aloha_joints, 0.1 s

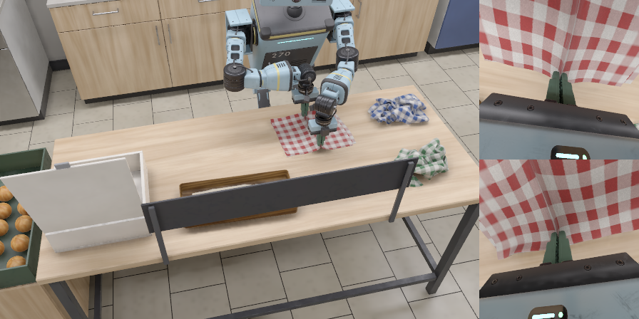R joints 119 19 -93 109 84 -87 91, 439 -23 43, 7 1 -100, -1 -100 -1, 2. L joints 120 -10 -96 32 95 -87 -139, 643 -14 43, 0 0 -100, 1 100 0, 2. Torso joints 363. Base. Camera 1966 -582 1386, -69 11 -71, 19 98 -3
[2.088, -0.167, -1.669, 0.563, 1.650, -1.514, -2.419, 0.02, 2.077, 0.330, -1.616, 1.906, 1.466, -1.521, 1.592, 0.02, 0.363, 0.000, 0.000, 0.000]

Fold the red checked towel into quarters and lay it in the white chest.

[2.127, -0.148, -1.681, 0.605, 1.686, -1.533, -2.396, 0.02, 2.114, 0.330, -1.600, 1.912, 1.511, -1.537, 1.597, 0.00, 0.363, 0.000, 0.000, 0.000]
